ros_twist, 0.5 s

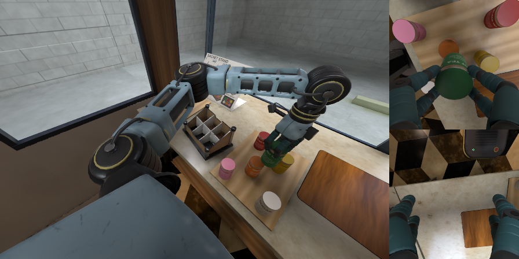R 342 -330 333, 0 0 -100, 0 100 0, 112, tips 19 -66 131, 19 66 131, -19 66 131, -19 -66 131. L 478 121 211, 0 -1 -100, 99 -14 1, 38, tips 19 26 130, 19 -27 131, -19 -28 131, -19 28 131. Base. Head 55 45. Camera 100 65 562, 40 58 -71, 82 -57 0

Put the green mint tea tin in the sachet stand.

right_twist: {linear: {x: 0.000, y: 0.001, z: 0.000}, angular: {x: 0.00, y: 0.00, z: 0.00}}
right_gripper: {position: 0.112}
right_thumb: {thumb_x: 0.000, thumb_y: 0.000, thumb_z: 0.000}
right_index: {index_x: 0.000, index_y: 0.000, index_z: 0.000}
right_middle: {middle_x: 0.000, middle_y: 0.000, middle_z: 0.000}
right_ring: {ring_x: 0.000, ring_y: 0.000, ring_z: 0.000}
left_twist: {linear: {x: 0.000, y: 0.278, z: 0.042}, angular: {x: 0.00, y: 0.01, z: 0.04}}
left_gripper: {position: 0.023}
left_thumb: {thumb_x: 0.000, thumb_y: 0.000, thumb_z: 0.000}
left_index: {index_x: 0.000, index_y: 0.000, index_z: 0.000}
left_middle: {middle_x: 0.000, middle_y: 0.000, middle_z: 0.000}
left_ring: {ring_x: 0.000, ring_y: 0.000, ring_z: 0.000}
cmd_vel: {linear: {x: 0.000, y: 0.000}, angular: {z: 0.000}}
head: {pan: 0.00, tilt: 0.00}
